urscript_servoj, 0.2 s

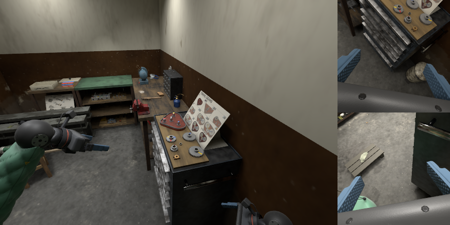R joints -17 28 -2 127 68 -67 128, 515 -202 9, 35 74 -57, 92 -40 4, 110. L joints 10 41 9 138 -118 88 6, 610 329 320, 62 -43 -65, -52 -85 6, 110. Torso joints 904. Base. Camera 145 6 730, 87 5 -49, 6 -100 0
servoj([-0.2880, 0.4914, -0.0311, 2.2157, 1.1807, -1.1645, 2.2281]) # right
rq_move(0) # right
servoj([0.1752, 0.7193, 0.1531, 2.4065, -2.0547, 1.5326, 0.1055]) # left
rq_move(0) # left
set_torso([0.904])
set_base([0.000, 0.000, 0.0000])

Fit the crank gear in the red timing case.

servoj([-0.2903, 0.4917, -0.0303, 2.2181, 1.1803, -1.1639, 2.2279]) # right
servoj([0.1732, 0.7196, 0.1559, 2.4093, -2.0532, 1.5330, 0.1059]) # left
set_base([0.038, 0.021, -0.0554])
